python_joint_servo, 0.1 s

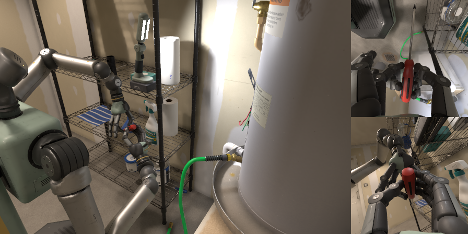R joints -10 17 6 117 -44 39 141, 466 -114 775, 37 73 57, 93 -26 -27, 21, tips 0 -19 144, 23 14 146, 0 19 146, -23 18 146. L joints 119 14 -104 99 -59 32 -3, 474 -72 758, -8 -30 -95, 99 -13 -5, 19, tips 0 18 143, 23 -77 145, 0 -18 146, -23 -78 145. Torso joints 401. Camera -194 -815 1355, 73 49 -48, 55 -83 0
right.servo_j([-0.168, 0.296, 0.110, 2.042, -0.777, 0.682, 2.453])
right.gripper.move(0.021)
right.move_thumb(0.000, -0.019, 0.144)
right.move_index(0.023, 0.014, 0.146)
right.move_middle(0.000, 0.019, 0.146)
right.move_ring(-0.023, 0.018, 0.146)
left.servo_j([2.085, 0.241, -1.813, 1.724, -1.038, 0.565, -0.051])
left.gripper.move(0.019)
left.move_thumb(0.000, 0.018, 0.143)
left.move_index(0.023, -0.077, 0.145)
left.move_middle(0.000, -0.018, 0.146)
left.move_ring(-0.023, -0.078, 0.145)
torso.move(0.401)

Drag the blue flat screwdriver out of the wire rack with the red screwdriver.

right.servo_j([-0.163, 0.295, 0.114, 2.051, -0.774, 0.677, 2.464])
right.gripper.move(0.006)
right.move_thumb(0.000, 0.008, 0.130)
right.move_index(0.023, -0.001, 0.140)
right.move_middle(0.000, 0.003, 0.140)
right.move_ring(-0.023, 0.002, 0.140)
left.servo_j([2.093, 0.241, -1.810, 1.719, -1.040, 0.580, -0.054])
left.gripper.move(0.004)
left.move_thumb(0.000, -0.010, 0.128)
left.move_middle(0.000, 0.022, 0.123)
torso.move(0.376)
